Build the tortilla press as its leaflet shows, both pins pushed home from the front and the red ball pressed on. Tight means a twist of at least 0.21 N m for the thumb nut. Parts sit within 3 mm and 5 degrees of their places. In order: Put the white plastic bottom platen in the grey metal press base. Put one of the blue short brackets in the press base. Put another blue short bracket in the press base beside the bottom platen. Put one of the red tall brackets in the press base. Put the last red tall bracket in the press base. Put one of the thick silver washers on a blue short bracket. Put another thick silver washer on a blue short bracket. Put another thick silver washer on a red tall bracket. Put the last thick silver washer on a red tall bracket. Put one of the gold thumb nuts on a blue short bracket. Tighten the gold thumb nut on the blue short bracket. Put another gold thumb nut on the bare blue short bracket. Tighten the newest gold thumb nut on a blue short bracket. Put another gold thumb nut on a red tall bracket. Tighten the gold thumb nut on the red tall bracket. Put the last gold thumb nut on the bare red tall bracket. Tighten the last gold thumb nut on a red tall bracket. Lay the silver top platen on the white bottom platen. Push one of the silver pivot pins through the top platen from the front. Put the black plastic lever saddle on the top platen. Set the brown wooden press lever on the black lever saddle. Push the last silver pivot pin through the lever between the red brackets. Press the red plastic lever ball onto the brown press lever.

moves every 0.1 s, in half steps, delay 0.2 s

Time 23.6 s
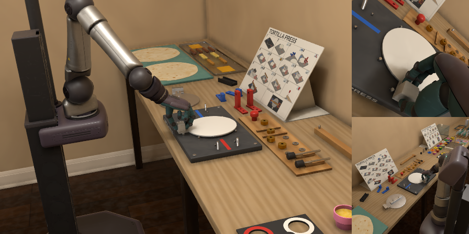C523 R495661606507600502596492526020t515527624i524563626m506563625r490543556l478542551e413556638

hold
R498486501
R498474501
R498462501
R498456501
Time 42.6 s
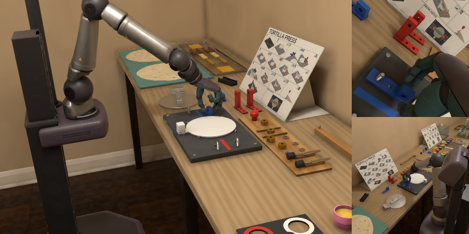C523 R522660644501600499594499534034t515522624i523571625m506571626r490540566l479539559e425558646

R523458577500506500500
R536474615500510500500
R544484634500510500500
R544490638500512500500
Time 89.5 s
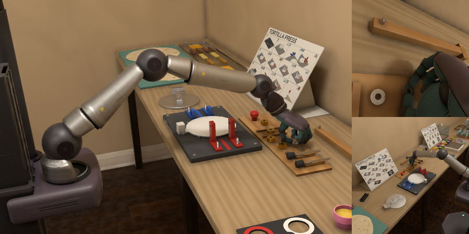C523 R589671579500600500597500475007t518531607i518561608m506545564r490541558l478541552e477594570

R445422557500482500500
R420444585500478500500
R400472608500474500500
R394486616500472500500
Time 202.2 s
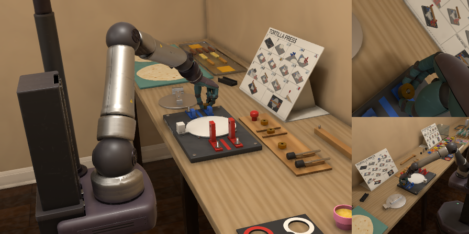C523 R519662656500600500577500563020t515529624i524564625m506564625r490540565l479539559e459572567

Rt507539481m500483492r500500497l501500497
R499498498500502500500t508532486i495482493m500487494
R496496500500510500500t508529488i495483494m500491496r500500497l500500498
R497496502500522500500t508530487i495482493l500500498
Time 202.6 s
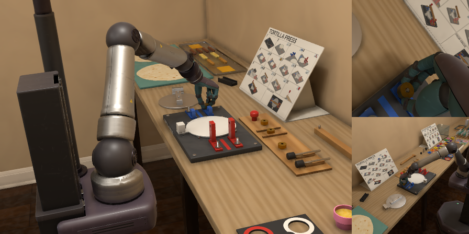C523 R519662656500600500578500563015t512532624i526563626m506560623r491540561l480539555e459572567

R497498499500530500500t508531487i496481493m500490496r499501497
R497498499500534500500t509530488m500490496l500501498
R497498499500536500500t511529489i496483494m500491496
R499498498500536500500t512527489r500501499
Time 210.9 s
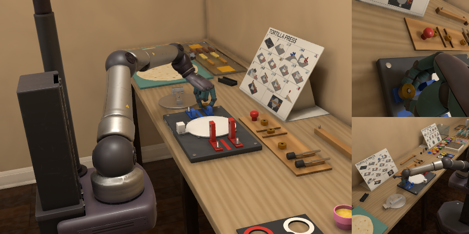C523 R518662656500600500589500455015t508532623i525563624m505561623r490543556l478542551e451598588

Rt506509498i499496499m500497499
Rt500499500i500501500m501502501
Rt500497500i500503500m501504501
R502496499500502500500t500496500i500505500m501506500
Rt505492500i500508500m501508500r500498504l500498504
R499498498t508493501i498505501m500505501l500499503
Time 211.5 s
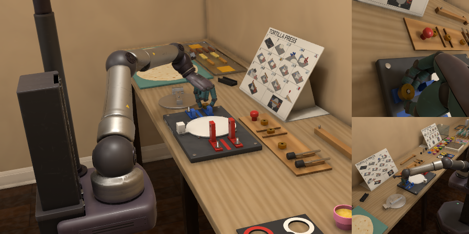C523 R519662656500600500589500455021t507529623i526565625m506564624r490543556l478542551e451598588

Rt509494501i498502501r500498507l501498506
Rt504499501r500500504l501499502
Rt501501501r500500504l500500502
Rr500500502l500500502
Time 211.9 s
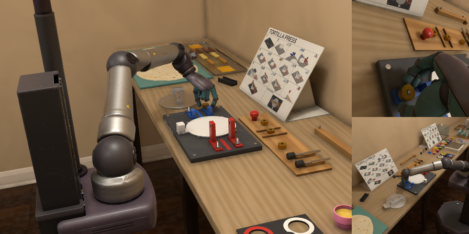C523 R519661656500600500589500454034t515521624i524571625m506571625r490541561l478540555e452598588

Rt500502500r500500502
Rt500501500r500500502
Rl500500502
R498494497t500497500i500503500m500503500r500499501
R500474496l501500501
R507450492500498500500
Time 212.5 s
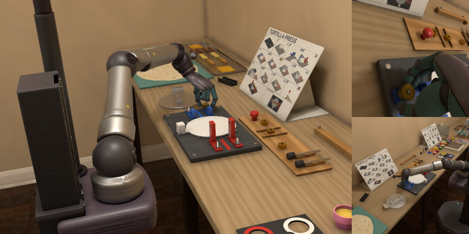C523 R519661656500600500589500454032t515523624i524570626m506570625r490541565l478539559e452598588

R534440471500490500500
R565448444502482499500
R597468419502472499500
R614484405502466499500
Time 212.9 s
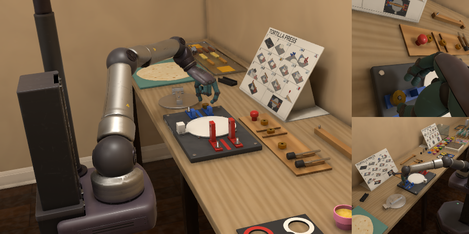C523 R522654654500600499590500457038t515520624i524573626m506573625r490540566l479539559e453595587

R622496398500462500500
R623500397500462500500
R618498400500464500500
R612498406502466499500
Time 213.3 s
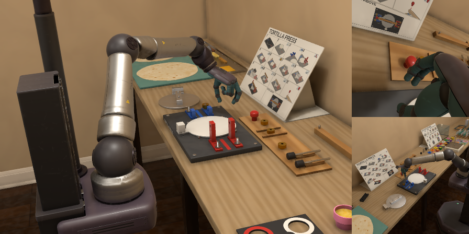C523 R541652638500600500597500476038t515520624i524573626m506573625r490540566l479539559e456583578

R598498417501472497500
R584498429501478497500
R562498446502484499500
R546498460500490500500
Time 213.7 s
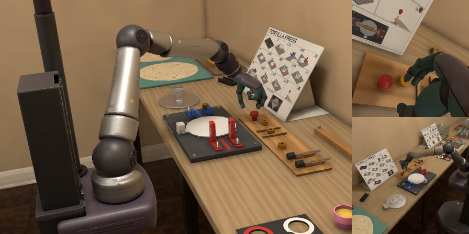C523 R560652623500600500600500495038t515520624i524573626m506573625r490540566l479539559e465575569

R526498476500494500500
hold
hold
hold
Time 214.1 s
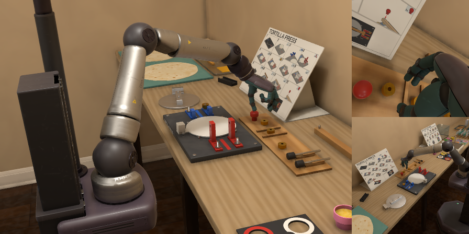C523 R568652617500600500600500501038t515520624i524573626m506573625r490540566l479539559e471573565

R505518509
R512538516
R515560522
R512566516502500499500
R505560509
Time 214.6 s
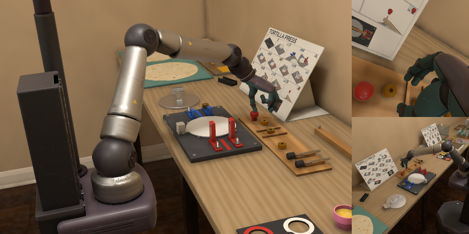C523 R569654618500600500600500502038t515520624i524573626m506573625r490540566l479539559e472575566

R501546502
R499526498
R499510498
hold
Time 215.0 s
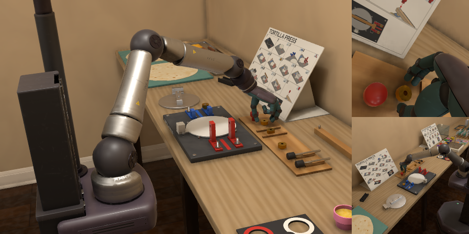C523 R571666621500600500600500502038t515520624i524573626m506573625r490540566l479539559e475580571

Rt500506500i500494500m500495500
hold
Rt500506500i500494500m500495500
Rt500505500i500494500m500495500
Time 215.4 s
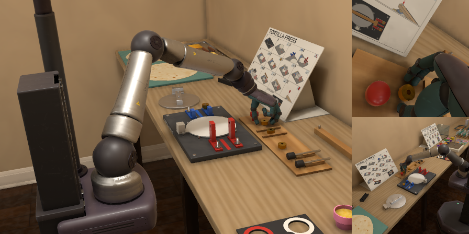C523 R571667621500600500600500502036t515521624i524572626m506572625r490540566l479539559e475580571

Rt500504500i500494500m500495500
Rt500500499i500494500m500495500
Rt500499500i500499500m500498500
Rt500506499i499497499m500499499
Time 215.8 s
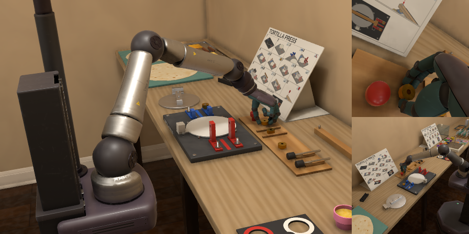C523 R571667621500600500600500502023t515527625i524564626m506566625r490540566l479539559e475580571

Rt501512498i499497499m500498499r500500497l500500498
Rt501513497i499495498m500497498
Rt501512497i499494498m500495498r500500497l501500497
Rr500500497
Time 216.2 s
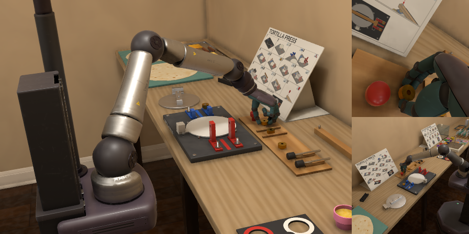C523 R571667621500600500600500502021t515528625i524563626m506564625r490540565l479539559e475580571

Rr500500497l501500498
Rr500500497l500500498
hold
Rr500501497l500500498
R499494498
R499478498r500501498l500501498
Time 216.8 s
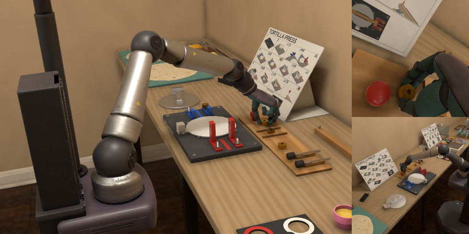C523 R571667621500600500600500502020t515529624i524563626m506564625r490540560l479540554e475580571

R496458498500498500500
R486430503500490500500r499501498
R467414512500480500500
R432420530500464500500r499501499l500501499
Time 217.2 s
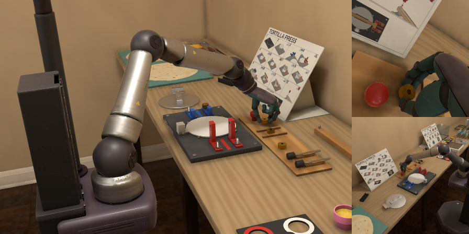C523 R571664621500600500600500502020t515529624i524563626m506564625r491541557l479540552e475579571

R394442544500452500500
R369468556500440500500
R359484560500436500500
R357494561500432500500
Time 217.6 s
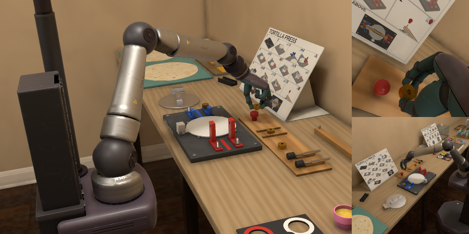C523 R561652625500600500598500519020t515529624i524563626m506564625r490542556l478541551e470571563

R356496562501430502500
R356496562501430502500
R358496562501432502500
R364496559500438500500
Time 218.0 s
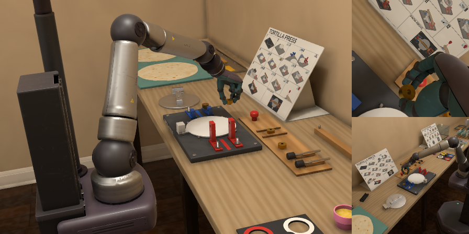C523 R537650636500600500583500556020t515529624i524563626m506564625r490542556l478542551e464564554

R372496555500444500500
R391502546501456502500
R414510535501466502500
R449524520501480502500
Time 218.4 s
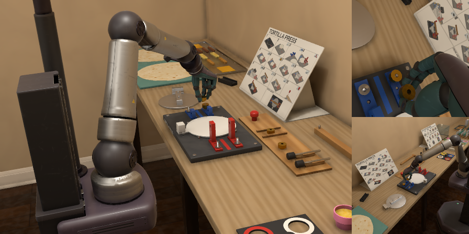C523 R513649647500600500556500583020t515529624i524563626m506564625r490542556l478542551e464562550

R474532508
R493526500
hold
hold
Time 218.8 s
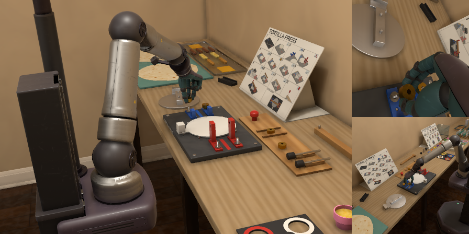C523 R502653652500600500542500591020t515529624i524563626m506564625r490542556l478542551e465562551

hold
R501498497
R501502497
R502506496
R501510497
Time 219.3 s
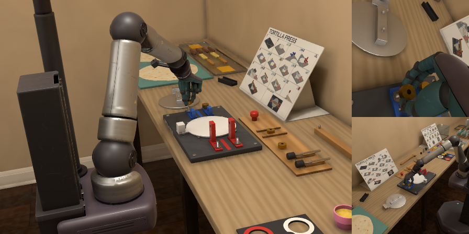C523 R502655652499600500542500591020t515529624i524563626m506564625r490542556l478542551e465563551

R501512497
R499514498
R499514498
R499512498
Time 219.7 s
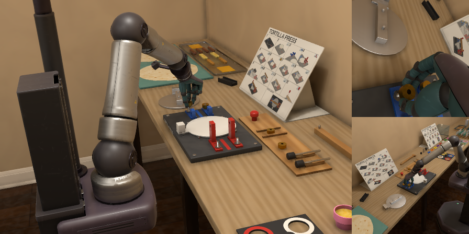C523 R502657652499600500542500591020t515529624i524563626m506564625r490542556l478542551e466563552

R499512498
R499510498
R499512498
R501512497
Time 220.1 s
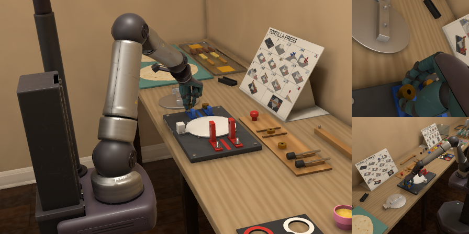C523 R502659652499600500542500591020t515529624i524563626m506564625r490542556l478542551e466564553

R499498498
hold
hold
R501498497
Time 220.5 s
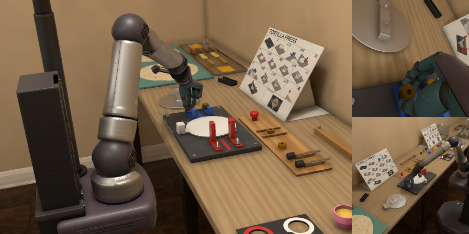C523 R502660652500600500542500591020t515528624i524563625m506564625r490542556l478542551e466564554

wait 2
R501498497500504500500
R500498496500512500500t501516496i499492498m500494498r500501500
R500500496500538500500t501518495i498491498m500493498
R500500496500564500500i498491497
R501500497499586498500t501516495
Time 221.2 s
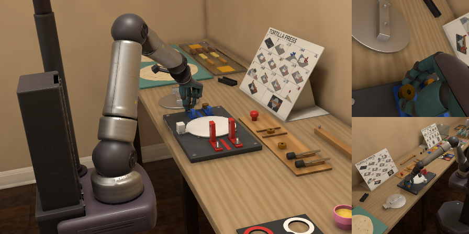C523 R502660652499600500544500590020t515529624i524563625m506564625r490542556l478542551e465564554

R501500497499604498500t501514496
R501498497499618498500t502513496i499492498m500494498
R501498497499628498500m500495498
R501498497499632498500
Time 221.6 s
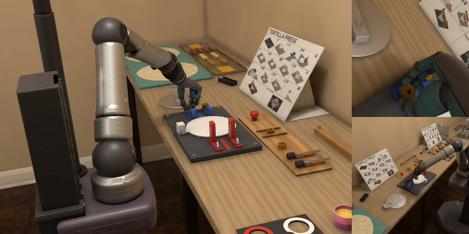C523 R502660652499600500578501562019t515529624i524563625m506564625r490543556l478542551e448568561

R499498498499634498500i498493498
R499498498497624499500t501509498i499496499m500497499
R501498497497590499500t501503500i500499500m500499500
R501496495498540501500t501499500i500501500m500501500
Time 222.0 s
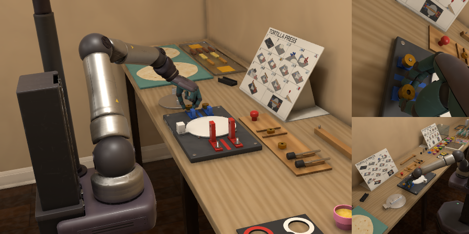C523 R502660652499600501600501490019t515528624i525562626m506563625r490543556l478542551e436582575

R501496495500472500500t501497500i500504500m500503500
R502498496501416502500t501495500i500507500m500505500
R501498497500382500500i500507500r500498504l500499504
R498498497500370500500i499504500m500503500r500499504l500499503
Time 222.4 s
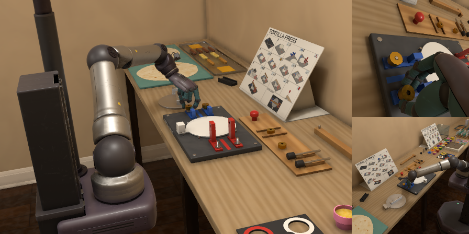C523 R503660652500600500591500458024t514525625i525564626m506565625r490543556l478542551e438590582

R496500498500366500500r500499507l501498506
R496500498500368500500t500501500r500499505l501499504
R497500499503380501500r500499505l501499504
R499498498503392501500t500502500r500500502
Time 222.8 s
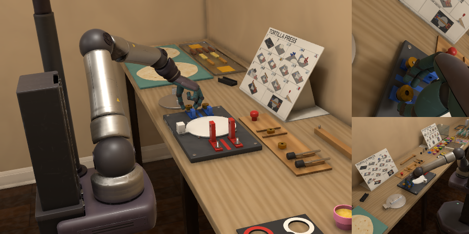C523 R503660651499600499596501528033t515522625i524570626m506570625r490541561l478540555e439574568

R499496498504410500500t500507500i500494500m500495500r500500502
R499492498503434498500l500500501
R497492499503460498500t500506500i500493500m500495500
R497494499503484501500t500504499i500497499m500499500
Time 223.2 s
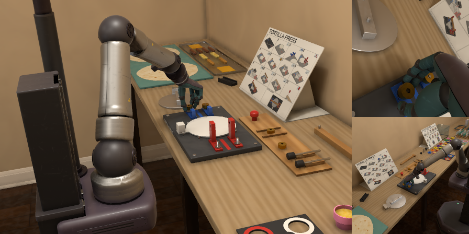C523 R503661651499600499554501584026t515526625i524567626m506567625r490540566l479539559e462564555

R497498499501510502500t501514495i499492497m500495497r500500498l500500498
R499498498501542502500t502523492i498488496m499492496r500500497l501500497
R497498499500570500500t502520493
R500496500499592498500t503522492i498488496r500500497l501501497
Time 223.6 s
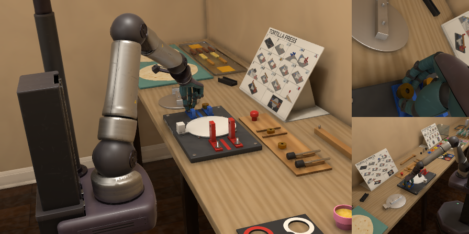C523 R503660651499600500548501588019t515530624i524565625m506563624r490540565l478539559e462564555

R500496500499610498500t505522492i498488496m500494498r500500497
R502494499501624497500t506521493l501500498
R502494499501632497500r500500497l500500498
R502494499501634497500
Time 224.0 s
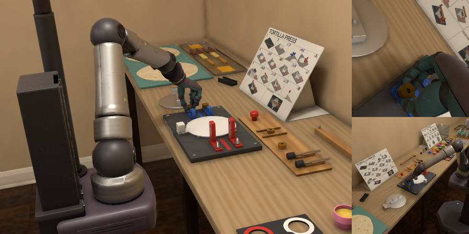C523 R502660651498600499581502558017t512531624i524564625m505562623r490540562l479540556e447569562

R503494501499634498500t506519493i498490497m500496498r500501497l500500498
R503496501499616498500t504511497i499495498m500498499r500500499l500500499
R503496498499578498500t500501500i500499500m500499500r500500501l500500501
R503496498499520498500t501498500i500502500m500502500
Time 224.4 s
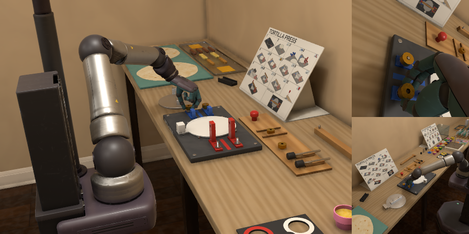C523 R502660651499600501599501484018t512530624i524564625m506562624r490540559l479540553e436584576

R503494498500454500500t501497500i500504500m500504500
R503496498500404500500t502497500i500505500m500505500
R500496496500378500500m500503500
R500498496500370500500
